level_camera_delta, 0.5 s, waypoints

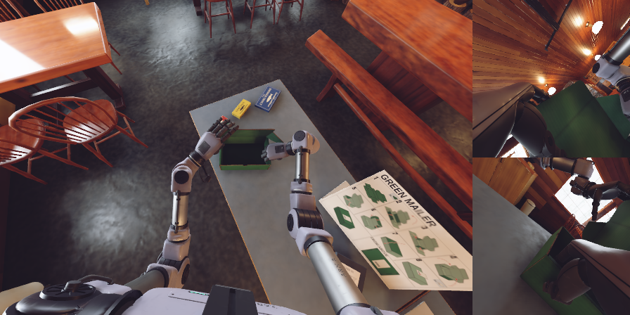R 166 766 294, -18 97 13, -98 -17 -10, 3, tips 15 37 124, 21 55 125, 5 55 124, -11 54 122, -30 54 110. L -34 565 317, 53 47 70, -43 87 -25, 96, tips 15 12 123, 26 -111 122, 5 -106 126, -16 -106 122, -39 -101 104. Base. Head 8 68. Camera 1613, 0 93 37, 100 0 0

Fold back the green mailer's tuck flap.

R499511497499501500497t506538479i498478489m500491496r500494497l500496499 L499557497512503503500t500500501i499513505m500500500r500500500l500498500 B500500500 E499500
